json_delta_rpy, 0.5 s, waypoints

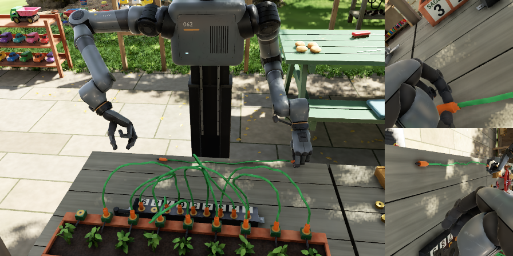R 411 -300 161, 63 8 -77, -37 91 -20, 30, tips 17 24 124, 26 70 125, 6 70 125, -13 40 67. L 326 359 30, 1 0 -100, -99 -15 -1, 0, tips 15 -34 106, 25 -56 108, 6 -45 64, -13 -42 57. Base. Camera 1343 85 879, -82 -10 -56, -10 99 -4

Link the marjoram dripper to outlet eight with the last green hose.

{"right": {"position": {"x": 0.3, "y": -0.2, "z": -0.2}, "thumb": {"thumb_x": 0.1, "thumb_y": 0.0, "thumb_z": 0.0}, "index": {"index_x": -0.2, "index_y": 0.1, "index_z": 0.0}, "middle": {"middle_x": 0.0, "middle_y": -0.4, "middle_z": 0.0}, "ring": {"ring_x": 0.1, "ring_y": 0.7, "ring_z": 0.2}}, "left": {"position": {"x": 108.9, "y": -91.8, "z": 115.7}, "rotation": {"roll": -6.4, "pitch": -5.4, "yaw": -4.8}, "thumb": {"thumb_x": 3.8, "thumb_y": -12.6, "thumb_z": -5.3}, "index": {"index_x": -1.0, "index_y": 12.3, "index_z": -7.4}, "middle": {"middle_x": 0.0, "middle_y": -0.1, "middle_z": 0.0}, "ring": {"ring_x": 0.2, "ring_y": 0.7, "ring_z": 0.4}}, "base": {"forward": 0.2, "left": 0.0, "turn_left": 0.0}}
